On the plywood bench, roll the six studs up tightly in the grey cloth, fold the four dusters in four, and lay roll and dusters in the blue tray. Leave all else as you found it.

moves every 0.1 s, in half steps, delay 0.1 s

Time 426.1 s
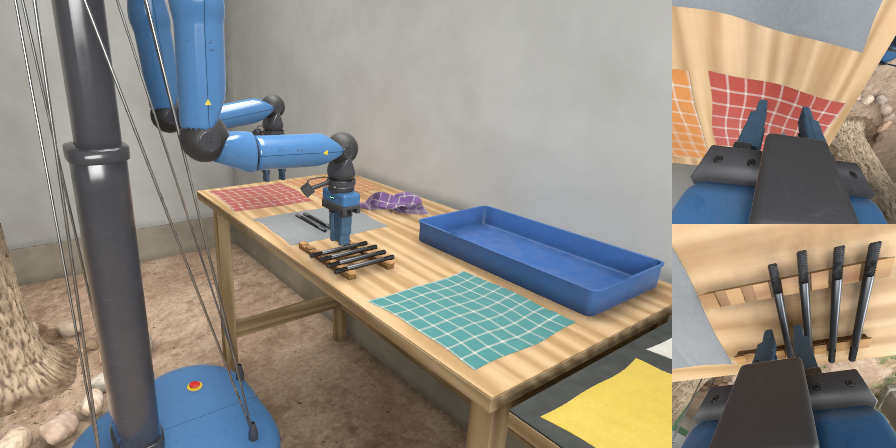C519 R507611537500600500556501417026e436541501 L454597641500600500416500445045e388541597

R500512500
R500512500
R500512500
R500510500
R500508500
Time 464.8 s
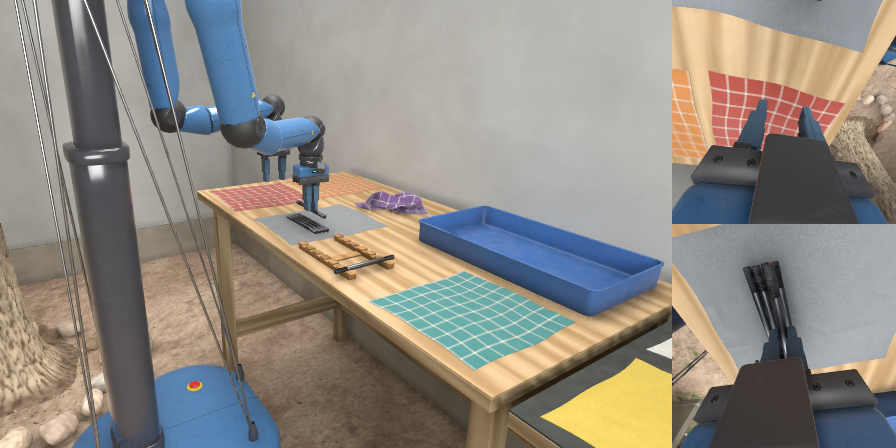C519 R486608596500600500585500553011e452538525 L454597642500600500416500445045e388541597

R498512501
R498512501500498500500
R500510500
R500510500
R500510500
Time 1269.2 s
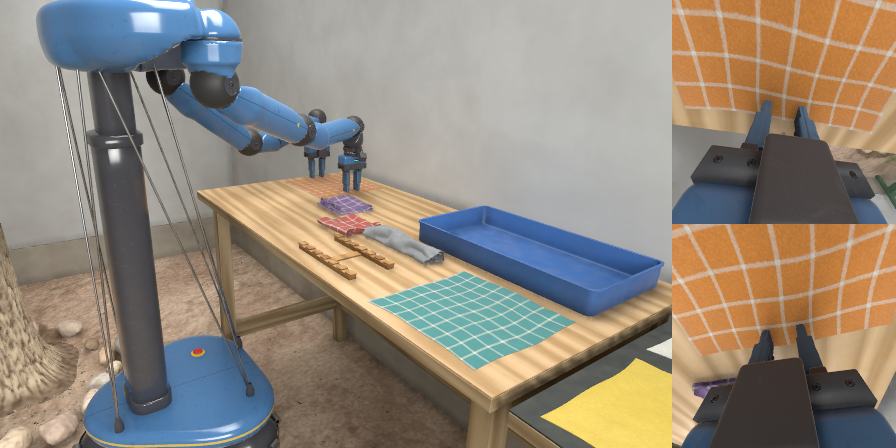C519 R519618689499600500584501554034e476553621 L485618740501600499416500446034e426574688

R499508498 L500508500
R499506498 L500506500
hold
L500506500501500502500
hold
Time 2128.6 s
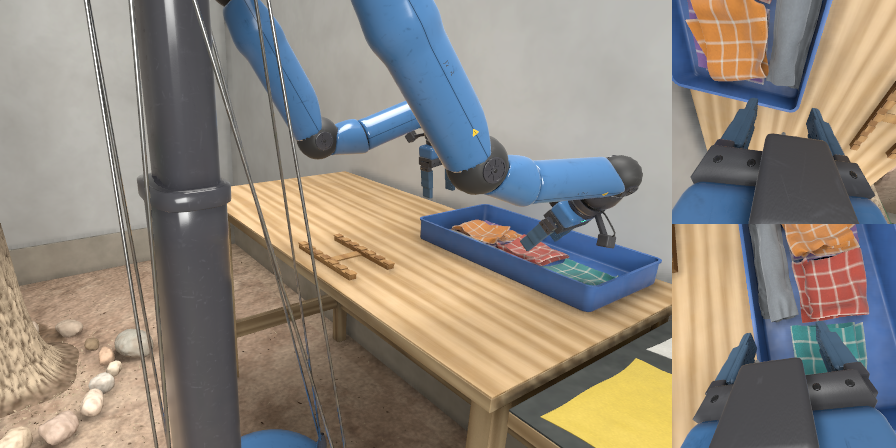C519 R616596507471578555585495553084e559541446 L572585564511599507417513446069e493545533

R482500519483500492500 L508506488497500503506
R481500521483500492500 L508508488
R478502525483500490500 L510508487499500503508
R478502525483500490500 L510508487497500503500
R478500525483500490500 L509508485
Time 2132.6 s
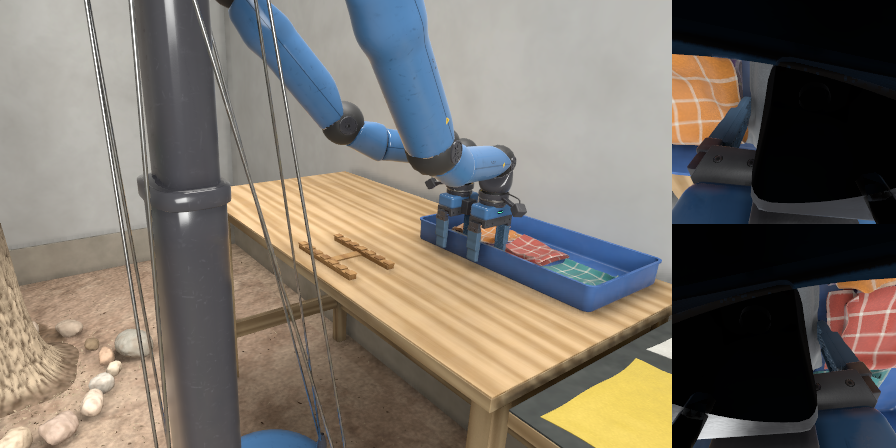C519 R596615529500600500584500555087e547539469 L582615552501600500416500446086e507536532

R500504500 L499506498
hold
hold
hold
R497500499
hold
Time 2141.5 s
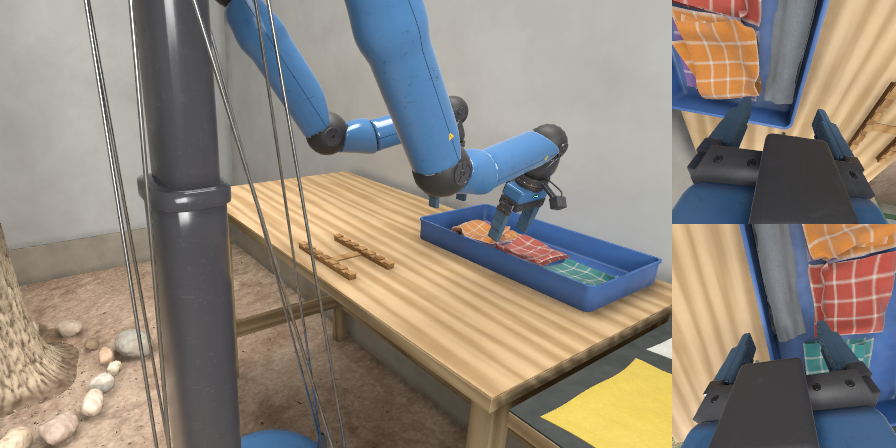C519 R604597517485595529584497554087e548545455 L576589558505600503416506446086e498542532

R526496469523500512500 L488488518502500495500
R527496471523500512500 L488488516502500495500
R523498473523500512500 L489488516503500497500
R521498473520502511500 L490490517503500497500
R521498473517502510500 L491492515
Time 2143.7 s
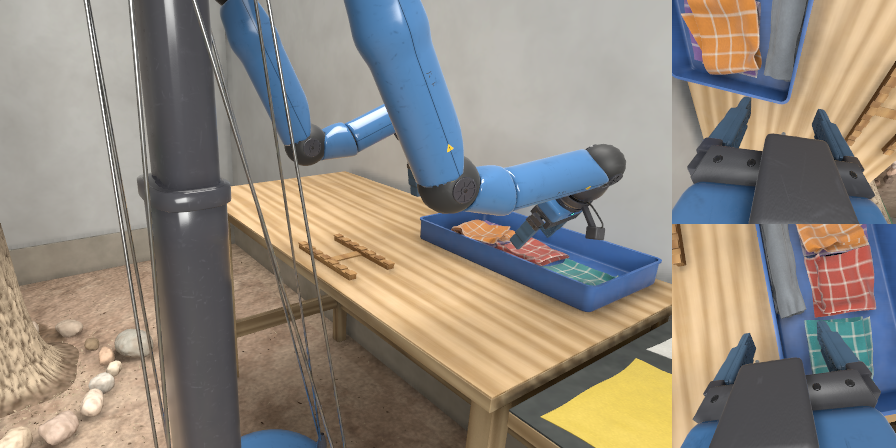C519 R608592500478582553585490551087e548548441 L565583563514599508417516446086e486548531

R462482484488502488500 L467492484
R459480481487502486500 L464492483501500497500
R459480481486502484500 L463490481503500497500
R459480481485502485500 L461490480
R459480481485502485500 L461490480501500497500
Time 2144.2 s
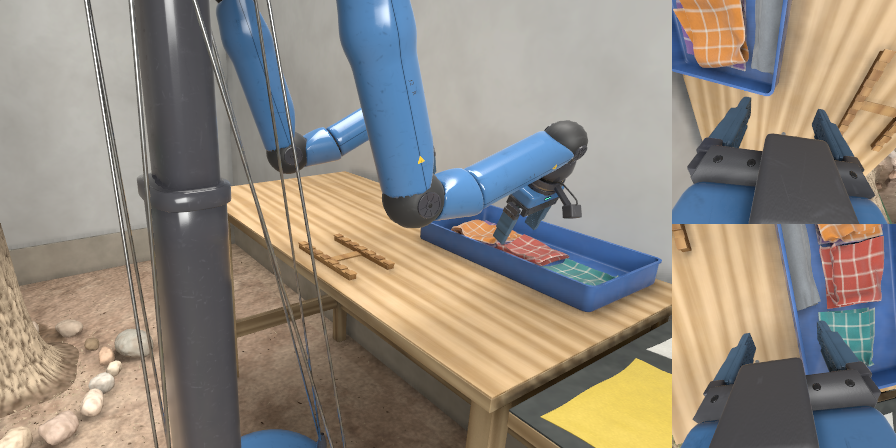C519 R598587495491590543585484551087e534553438 L555580558517598511418520447086e476552526

R459480481485502485500 L462490482503500497500
R459478481486502484500 L462490482
R459478481486502484500 L463490481501500497500
R459480481487502486500 L464490483501500497500
R462482482487502486500 L466492482501500497500
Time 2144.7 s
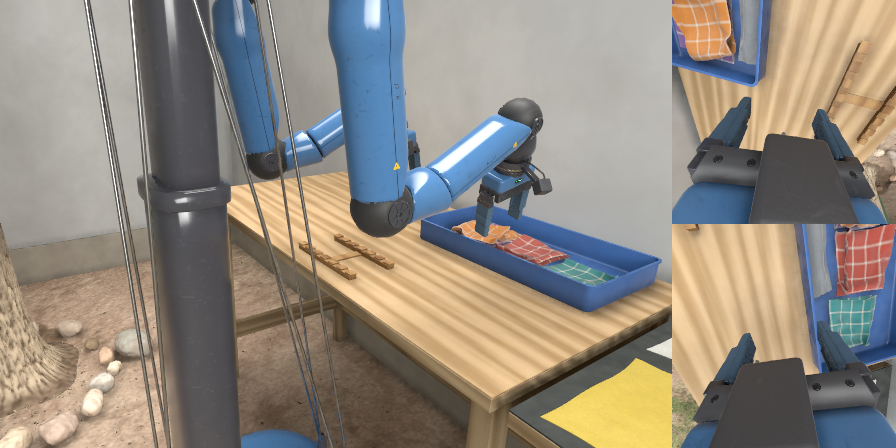C519 R586581490506595530583478551087e521555433 L544577552520597512418524447086e466555522

R465482485487502486500 L469492483501500497500
R468484486488502488500 L469492485501500497500
R472486486489502490500 L473494488502500499500
R475486487492502491500 L475494489502500499500
R478488490492502492500 L481494491501500497500
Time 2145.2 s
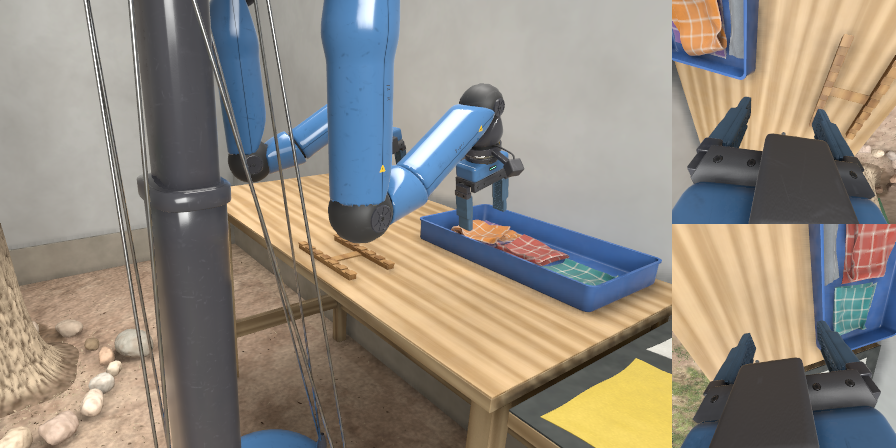C519 R577576485519596519581474552087e513556428 L536575548522596514419526448086e456556519

R483492492495502493500 L483496492
R489496494496500495500 L489498494
R495498498
hold
hold
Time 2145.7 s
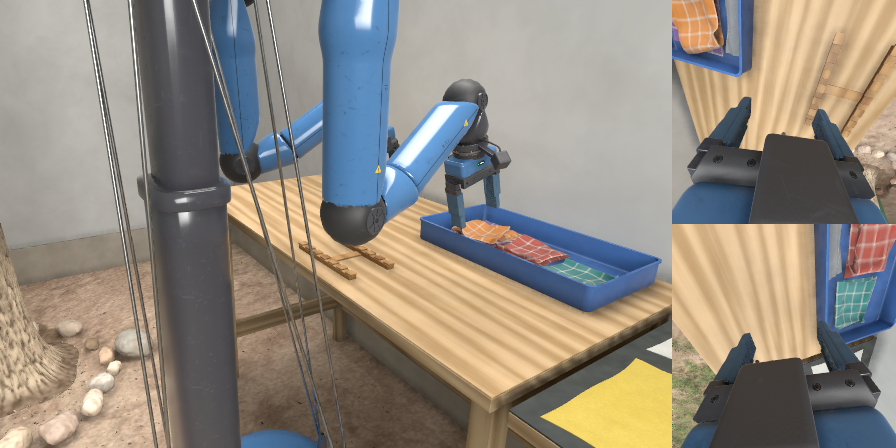C519 R574575484523596515580472553087e510556426 L533575547523596514419527448086e452556518

hold
hold
hold
hold
hold
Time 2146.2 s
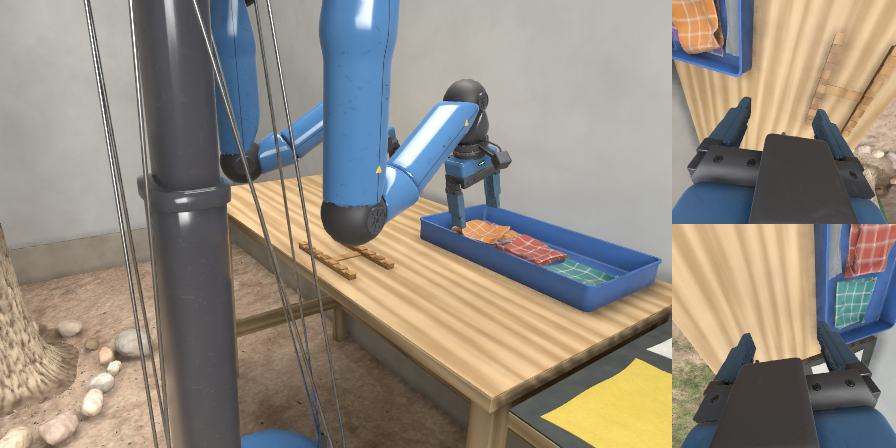C519 R574575484523596515580472553087e510556426 L533575547523596514419527448086e452556518

hold
hold
hold
hold
hold
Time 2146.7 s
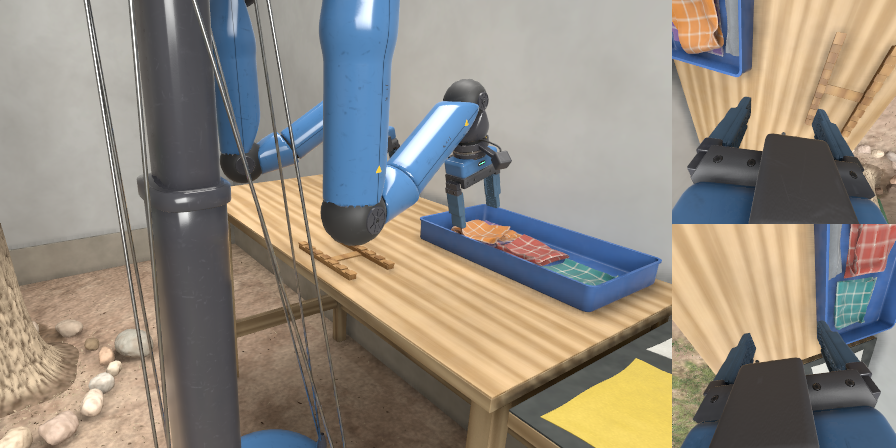C519 R574575484523596515580472553087e510556426 L533575547523596514419527448086e452556518

done
